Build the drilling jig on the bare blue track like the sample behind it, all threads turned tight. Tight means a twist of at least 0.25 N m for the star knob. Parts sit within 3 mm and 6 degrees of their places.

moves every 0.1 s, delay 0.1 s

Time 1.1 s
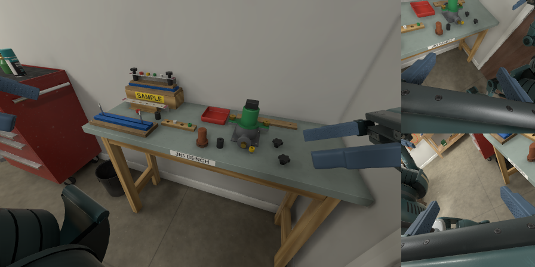C535 R540538299414542530545531584110e591585254 L435527308576555536545496411110e379564257 E530536

hold
R500498500 L500498500
R500492500e500492500 L500492500e500492500
R500484500e500484499 L500485500e500484499
R500478500e500478500 L500478500e500478500
R500474500e501475502 L500474500e499475503
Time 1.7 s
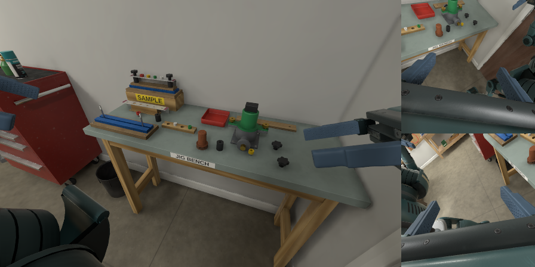C535 R540538299414542530545531584110e591586254 L435527308576555536545496411110e379565257 E530536

R500474500e501475502 L500474500e499475503
R500477500e500477501 L500477500e499477501
R500480500e500480500 L500479500e500479499
R500480500e500480500 L500479500e500479500
R500480500e500480500 L500480500e500480500
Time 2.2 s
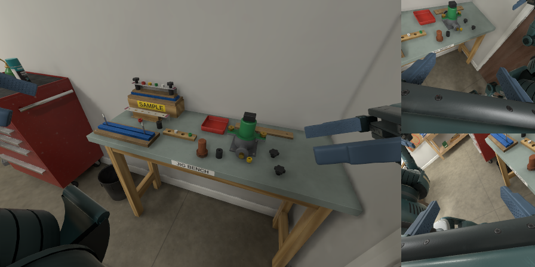C535 R540537299414542530545531584110e591585255 L435525308576555536545496411110e379563258 E530536

R500480500e500480500 L500481500e500481500
R500481500e500481499 L500481500e500481499
R500485500e499484497 L500484500e501483497
R500492500e498490496 L500491500e502490496
L500498500
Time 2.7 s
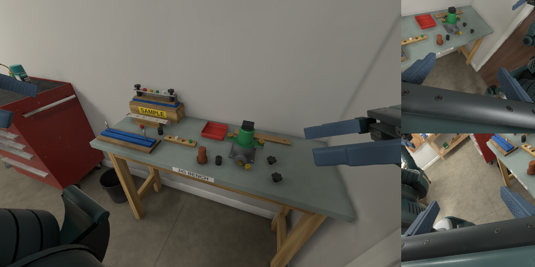C535 R540538299414542530545532584110e591585255 L435526308576555536545496411110e379564258 E530536

hold
hold
hold
hold
R500499500 E490504
E464515
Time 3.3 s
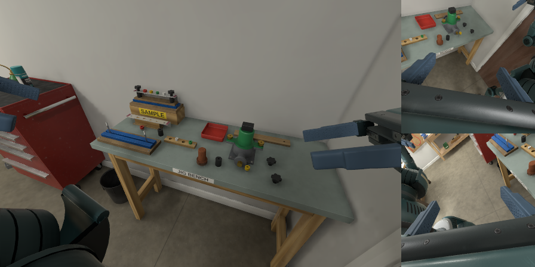C535 R540539299414542530545531584110e591585254 L435527308576555536545496411110e379564257 E530536

E432529
E407540
E400544
E415537
E446524
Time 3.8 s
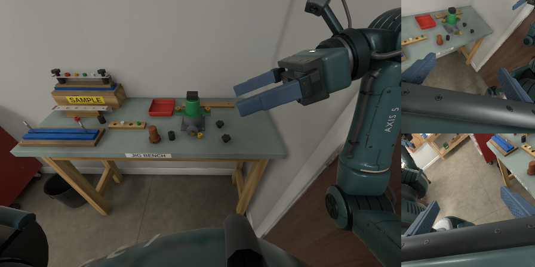C545 R510535311409542495510531594110e574582289 L410524280556555562576496435110e377561211 E508545

hold
hold
hold
hold
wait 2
R490489495501498500495e504488508
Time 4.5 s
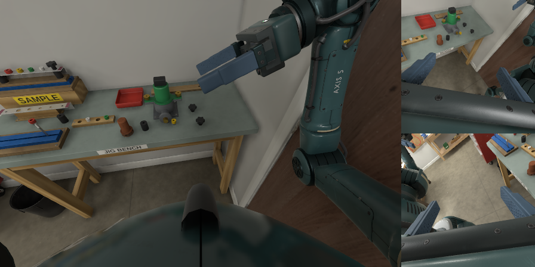C548 R499534313411542483497531595110e566581299 L404523268547555569584496446110e381559195 E500549

R480479492503494500484e507475515
R476476495505489501500e505467518
R477477500506486502483e494468517
R482474504506486502500
R486469505505487502493
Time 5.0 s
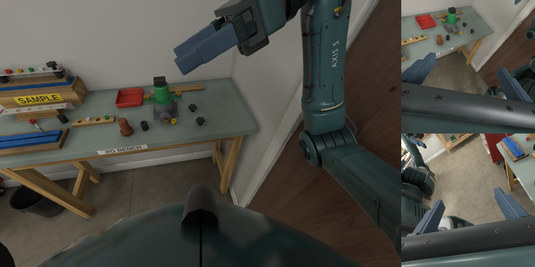C548 R490525311414543473483525595085e566569306 L404523268547555569584496446110e381559195 E500549

R489470502503491501500
R492475498502495500500
R496486497
hold
R500499500
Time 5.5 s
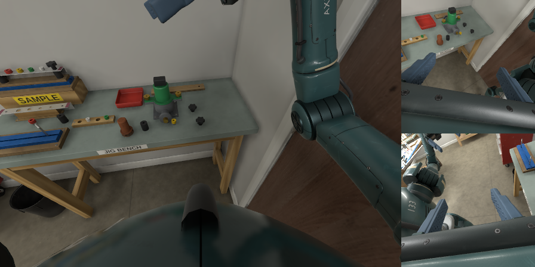C548 R485512311418544463469520593078e559555312 L404523268547555569584496446110e381559195 E500549

hold
hold
B502502502
B504505504
R499501501 B507508507
B511512510
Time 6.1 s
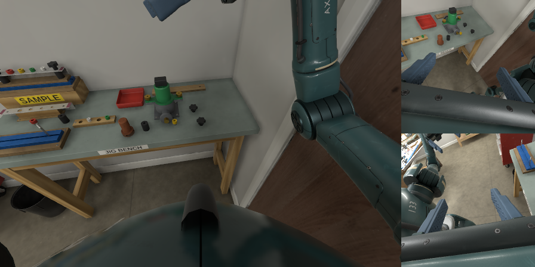C548 R485511311418544464469520593078e559555312 L404522268547555569584496446110e381559196 E500549

B514516513
B516519516
B519522519
B522525521
B524528523
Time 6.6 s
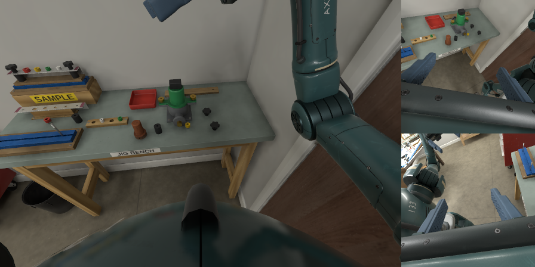C548 R485512311418544464469520593078e559555312 L404522268547555569584496446110e381559196 E500549

B526530526
B527532528
B529535529
B531537530
B532538532
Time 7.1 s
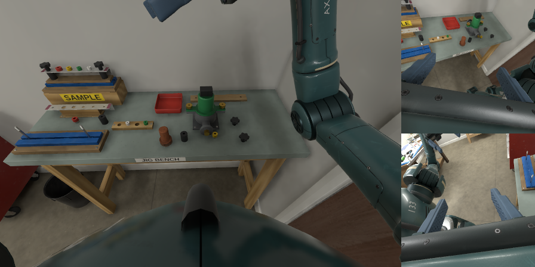C548 R485512311418544463469520593078e559555312 L404522268547555569584496446110e381559195 E500549

B533539533
B534540534
B534540534
B534541534
B534541534
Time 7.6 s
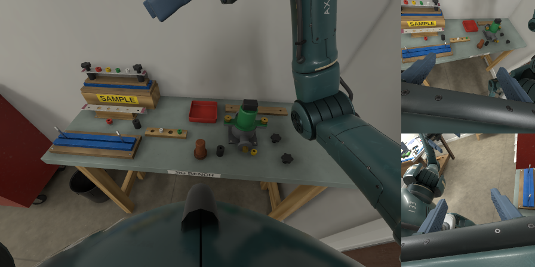C548 R485512311418544463469520593078e559555311 L404523268547555569584496446110e381559195 E500549

B534540534
B533539533
B532538532
B531537531
B529535530
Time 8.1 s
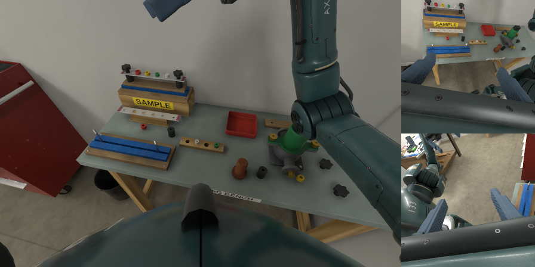C548 R485512311418544463469520593078e559555311 L404523268547555569584496446110e381559195 E500549

B528533528
B526530525
B524528523
B521525521
B519522519
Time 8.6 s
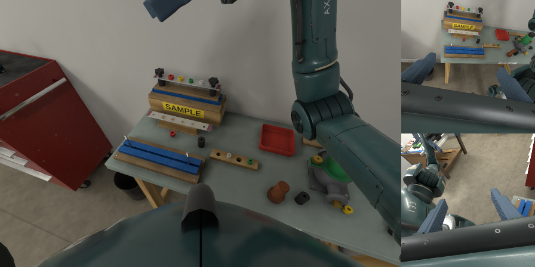C548 R485512311418544463469520593078e559555311 L404523268547555569584496446110e381559195 E500549

B517519517
B514516514
B511512511
B508509507
B505505504
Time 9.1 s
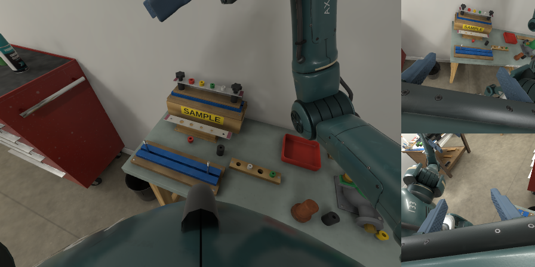C548 R485512311418544463469520593078e559555311 L404523268547555569584496446110e382559195 E500549

hold
hold
hold
hold
hold
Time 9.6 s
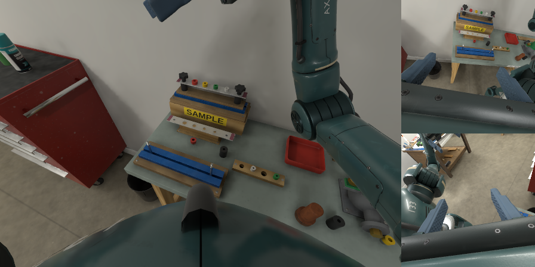C548 R485511311418544463469520593078e559555312 L404522268547555569584496446110e381559196 E500549

R510506502499506497500e518501499
R522513503497511493500e536501497
R532518503496515491500e542504494
R535521504495518490500
R536522505495519489500
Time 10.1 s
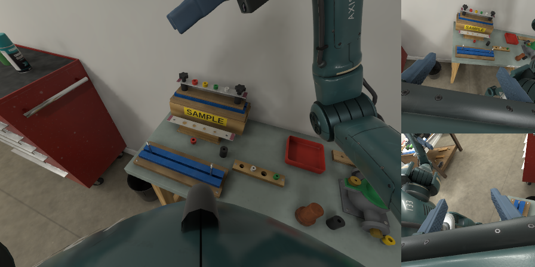C548 R493516312417549473484525596078e571555310 L404522268547555569584496446110e381559195 E500549

R537522505495519488500
R537522504494519488500e546497483
R538523504494519489500e548494479
R538522504495519489500
R538522504495519489500e539493476
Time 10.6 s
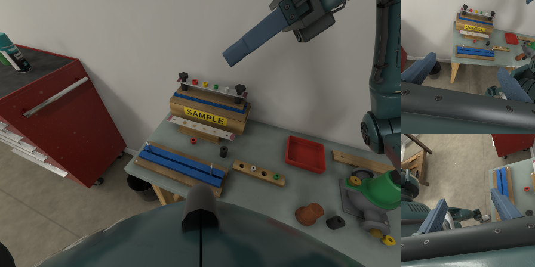C548 R513528315423564497524534591078e594556301 L404522268547555569584496446110e381559195 E500549

R538522504495519488500e539489474
R539522504495518488500e534490474
R539522503495518489500
R539522503495519489500e528491472
R540522503495519488500e529486469
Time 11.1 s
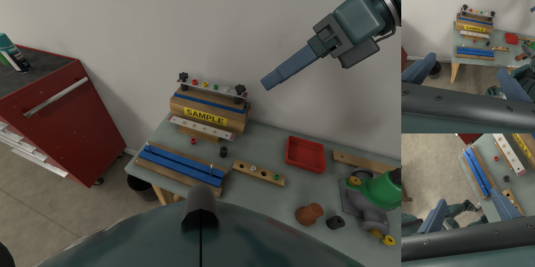C548 R533540317440579514561533572078e613553288 L404523268547555569584496446110e381559195 E500549

R540521503495519488500e525488471
R540521502495519489500
R539522502495519489500
R539522502495519488500
R540522501494519488500
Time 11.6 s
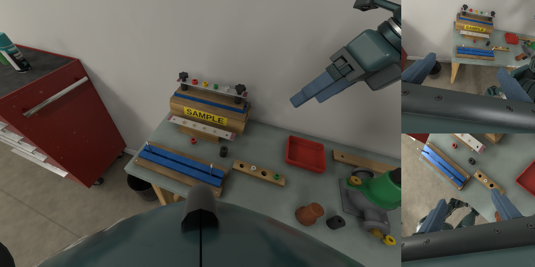C548 R555552318464591523587523543078e625547272 L404522268547555569584496446110e381559196 E500549

R540521501494519489500
R540521501495519489500
R540521501495519488500
R540521500495519489500
R539521501497520492500
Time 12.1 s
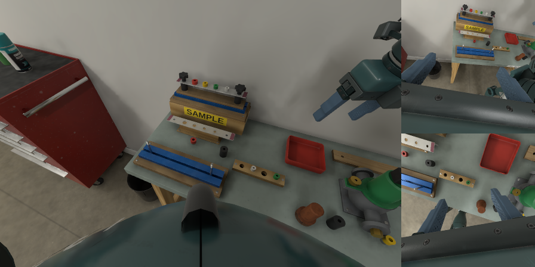C548 R576563319492597521600506507078e629545262 L404522268547555569584496446110e381559196 E500549

R539521501500522495500
R539521501502522497500
R539521501502522497500
R539522501501522497500
R539522501501522498500
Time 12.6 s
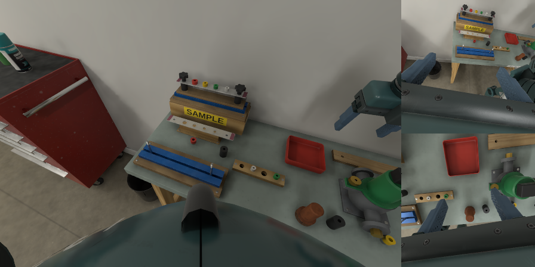C548 R599576319510598519593497464078e634540247 L404522268547555569584496446110e381559196 E500549

R539521501502523498500
R539521501502523497500
R538522501502522497500
R538522501502522497500
R539521500502522497500
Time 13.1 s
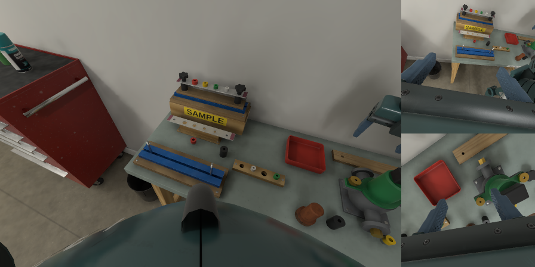C548 R618587320520597515573495432078e634537241 L404522268547555569584496446110e381559196 E500549

R539521500502522497500
R538522500501522498500
R537522500501522498500
R538522500502522497500
R538522500502523497500
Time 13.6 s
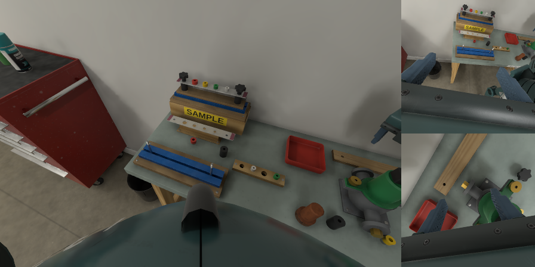C548 R639599320529596507539495408078e634539242 L404522268547555569584496446110e381559196 E500549

R538523500502523497500
R537522501502522497500
R537522500502522497500
R537522500501522497500
R537522500501522498500
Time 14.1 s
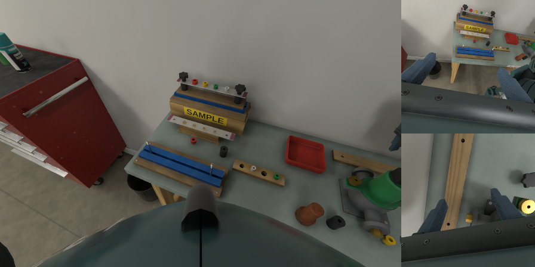C548 R659611320534594496497497400078e633546248 L404522268547555569584496446110e381559196 E500549

R536521500502521498500
R530517500502518497500
R521513500501514498500
R511507501
hold
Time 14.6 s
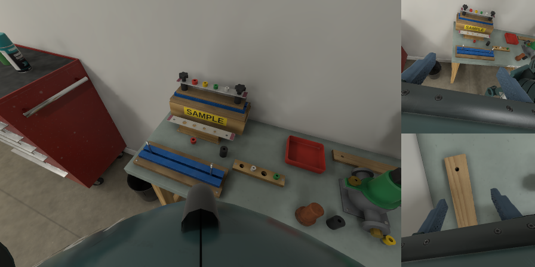C548 R676621319534593486462499407078e628556259 L404522268547555569584496446110e381559196 E500549

R501499500500500499500
hold
hold
R502511504500500500492
R504522507500500500485
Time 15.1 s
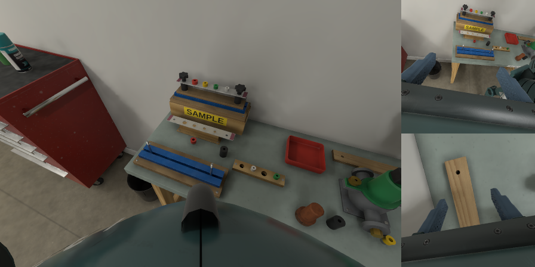C548 R677622319534593485461500408078e628556260 L404522268547555569584496446110e381559196 E500549

R503529509
R503528508
R502523504
R501516502
R501509501
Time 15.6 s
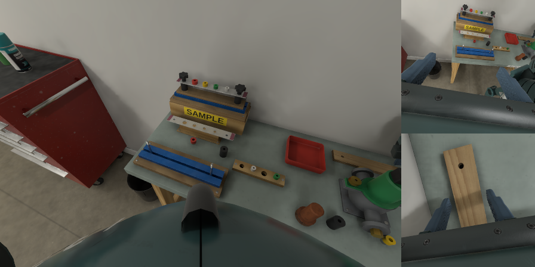C548 R679635323534593485460500408063e622563270 L404522268547555569584496446110e381559195 E500549

hold
hold
hold
R500501499500500501460
R500501499500500501460
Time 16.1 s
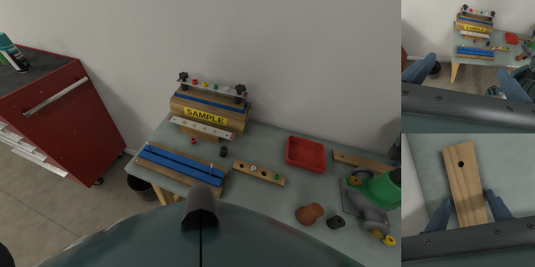C548 R679637323534593486461500408063e621564271 L404522268547555569584496446110e381559196 E500549

R500501499500500500460
R500501499500500500460
R500501499500500500490
R500501500500501500490
R499493500499500500490
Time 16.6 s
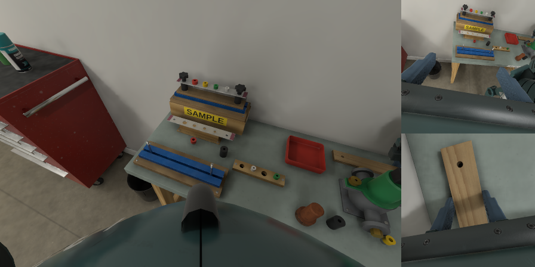C548 R679637323534593486461500408049e621564271 L404522268547555569584496446110e381559196 E500549

R497478501
R491467504500496500500
R479466508501490500500
R467471511500484500500
R460475513500481501500
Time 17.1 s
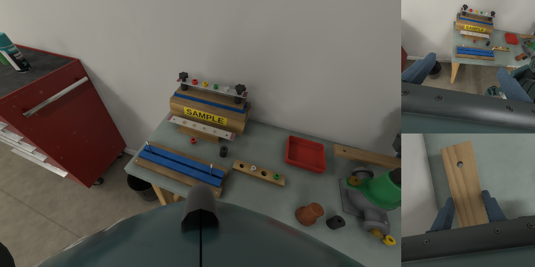C548 R673624325536593489470501405049e626559264 L404522268547555569584496446110e381559196 E500549

R458477514500480501500
R459479515500480501500
R461481514499480501500
R463484512500480501500
R464486510500480500500
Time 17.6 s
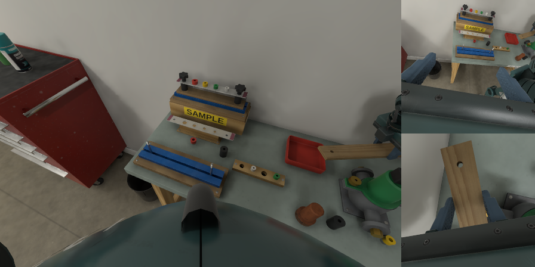C548 R651613333537593503507500400049e630553256 L404522268547555569584496446110e381559196 E500549

R463487509500480500500
R461488510500480501500
R458490509500480501500
R455491508500479501500
R453492507499479500500
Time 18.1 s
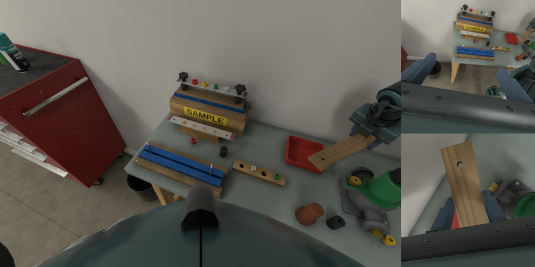C548 R630606337533593516543500410049e631552255 L404522268547555569584496446110e381559195 E500549

R450493507499480500500
R447494506500480501500
R445495505500480501500e494504514
R444496504500480501500e491507518
R442496504500481501500
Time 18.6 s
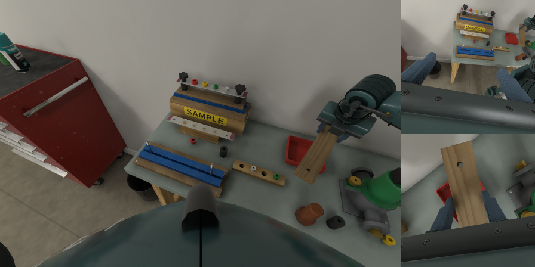C548 R602603341525593527574500433049e628554261 L404522268547555569584496446110e381559196 E500549

R440498504500481500500
R440499503500481500500
R440500502499481501500
R440499501499481501500
R439500500500481500500
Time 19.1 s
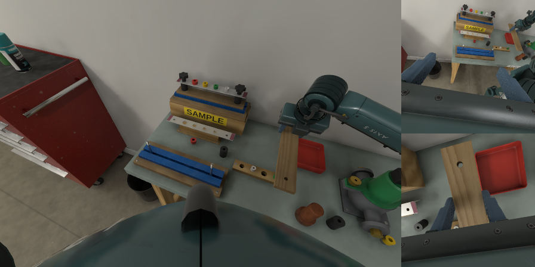C548 R570602343514593534593500463049e620562273 L404522268547555569584496446110e381559195 E500549

R440500500500481500500
R441500500500480501500
R442500499500480501500
R443500498500480501500
R445500497499480500500
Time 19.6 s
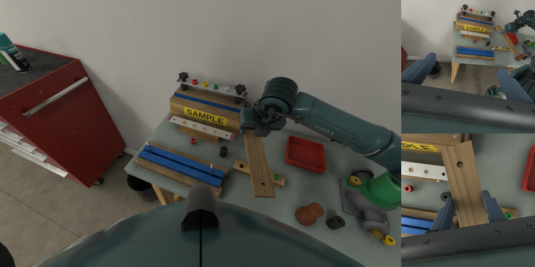C548 R538602342501593537600500499049e605568288 L404522268547555569584496446110e381559195 E500549

R447500497499480500500
R448500496500480501500
R450500495500480501500
R453499494500480501500
R455499493500480500500
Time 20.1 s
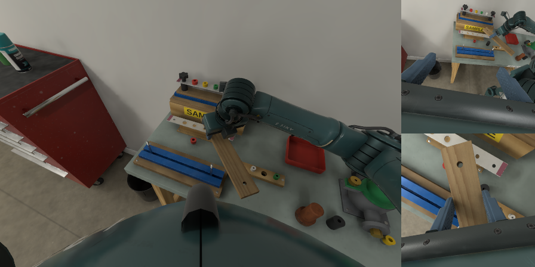C548 R510602340487593534594500535049e589570298 L404522268547555569584496446110e381559195 E500549

R457500493500480500500
R458500492500479501500
R458500491500479501500
R455499490499480500500
R452499489499480500500
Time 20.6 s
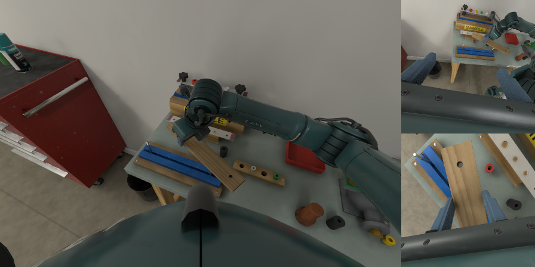C548 R487602336475593527573500568049e574569304 L404522268547555569584496446110e381559195 E500549

R451500488500480500500
R451501488500480501500
R453502488500480501500
R462508490500484500500
R477516494500491500500
